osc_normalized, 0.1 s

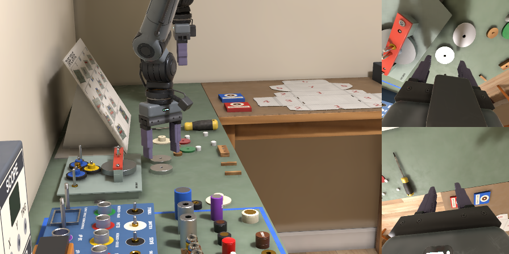R 143 -229 183, 0 0 -100, 1 -100 0, 46. L 233 328 56, 0 -1 -100, -86 -51 0, 68. Base. Camera 267 1793 526, -7 -96 -27, -100 8 -2

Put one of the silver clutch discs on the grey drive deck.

[0.000, 0.000, 0.000, 0.000, 0.000, 0.000, 0.03, 0.004, 0.001, -0.066, 0.000, 0.000, 0.000, -0.45, 0.000, 0.000, 0.000]
